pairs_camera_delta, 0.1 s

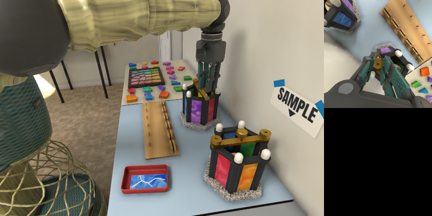R 162 -85 646, 5 85 53, -61 -39 69, 22. Camera 480, -5 -84 -53

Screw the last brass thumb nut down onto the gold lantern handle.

position x=+1 y=+5 z=+3 rotation rx=+0.0 ry=-0.7 rz=-0.5 grip=-10
